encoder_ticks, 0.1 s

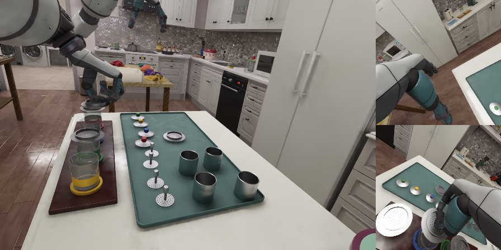R joints 131 53 -105 133 55 -77 88, 623 -137 136, 1 1 -100, 100 -4 1, 0, tips 24 49 133, 28 66 135, 9 55 79. L joints 106 31 -38 94 49 -109 36, 818 189 384, 0 0 -100, -100 0 0, 119, tips 22 14 152, 30 -130 154, 6 -130 154. Torso joints 432. Camera 607 -798 353, 39 83 -39, 92 -38 11
3543,2656,854,3561,2675,1169,3047,0,24,49,133,28,66,135,9,55,79,3251,2405,1617,3123,2605,808,2463,119,22,14,152,30,-130,154,6,-130,154,432

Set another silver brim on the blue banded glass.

3542,2680,848,3585,2672,1165,3045,0,25,57,129,29,60,132,9,55,79,3250,2405,1617,3120,2604,810,2461,119,22,14,152,30,-130,154,6,-130,154,432
